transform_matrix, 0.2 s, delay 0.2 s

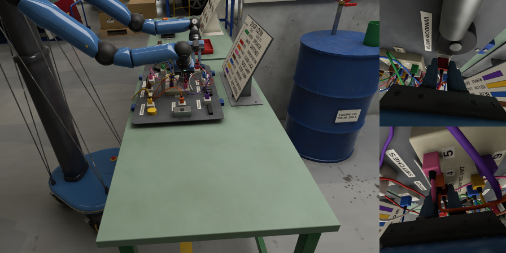R 631 27 77, -7 58 -81, -99 -14 -2, 23. L 678 212 78, 10 -61 -79, 99 15 1, 23. Base. Camera 800 -1216 634, -10 82 -56, 99 10 -4
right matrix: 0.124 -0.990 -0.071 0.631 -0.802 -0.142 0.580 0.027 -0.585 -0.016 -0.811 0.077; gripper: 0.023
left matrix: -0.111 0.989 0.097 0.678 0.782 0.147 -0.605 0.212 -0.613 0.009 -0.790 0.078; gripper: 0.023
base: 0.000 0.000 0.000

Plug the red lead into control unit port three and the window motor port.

right matrix: 0.119 -0.990 -0.080 0.631 -0.810 -0.143 0.569 0.027 -0.574 -0.003 -0.819 0.078; gripper: 0.000
left matrix: -0.119 0.989 0.087 0.679 0.789 0.147 -0.597 0.211 -0.603 -0.002 -0.798 0.078; gripper: 0.000
